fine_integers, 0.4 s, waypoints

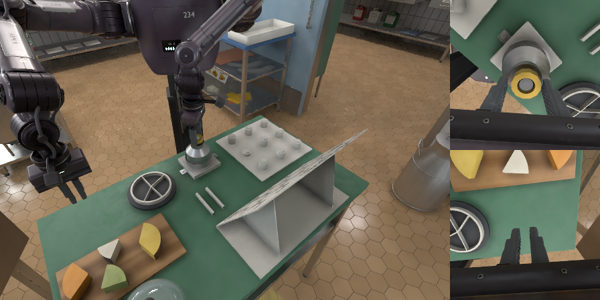R 546 -321 1010, 1 0 -100, 39 -92 1, 13. L 334 13 974, -1 0 -100, 91 -41 -1, 49. Base. Camera 1006 -48 1505, -73 18 -67, 24 97 0
54627,-32117,100999,30742,6171,98,1288,33364,1274,97396,-26343,-17010,122,4893,0,0,0

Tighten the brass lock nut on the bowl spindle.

54613,-32111,101021,30746,6173,116,1288,33495,1279,97426,-16939,-26503,47,4893,14,-2,0
